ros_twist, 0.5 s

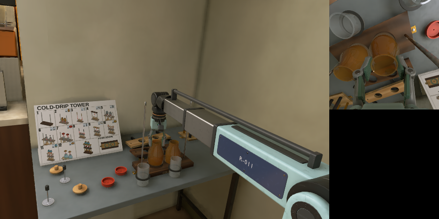R 831 -73 904, 0 0 -100, 35 94 0, 50. Camera -78 466 1433, 81 -50 -32, -50 -86 9

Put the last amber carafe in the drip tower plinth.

twist: {linear: {x: 0.000, y: 0.001, z: -0.008}, angular: {x: 0.00, y: 0.00, z: 0.00}}
gripper: {position: 0.038}
